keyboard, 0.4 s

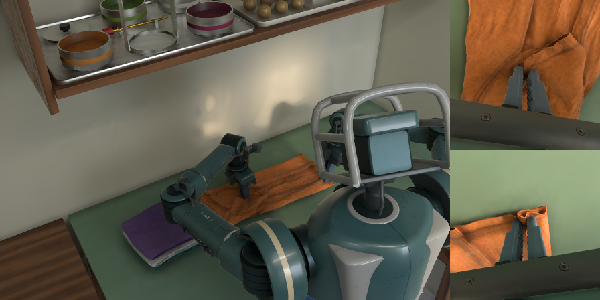R 286 1058 1266, -20 96 -18, 51 -5 -86, 8. L 21 1056 1198, 15 98 10, 50 1 -87, 8. Base. Camera 1075, -2 59 80, 100 4 0

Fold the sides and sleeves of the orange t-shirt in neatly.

R> a2 w2 x3 L> a2 w3 x3
